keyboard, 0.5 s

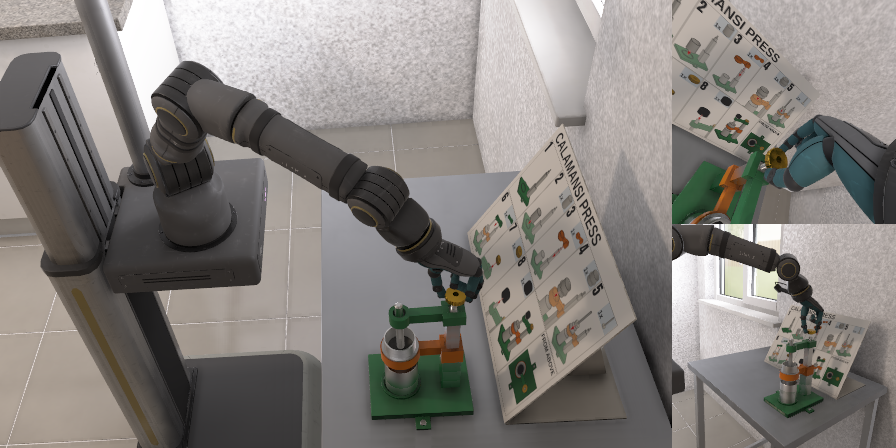R 110 835 668, 0 100 0, 97 0 -24, 15, tips 13 20 104, 12 58 105, 5 38 53. Base. Camera 1896, -5 71 70, 100 8 0

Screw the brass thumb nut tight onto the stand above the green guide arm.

> a1 f11 w1 x15
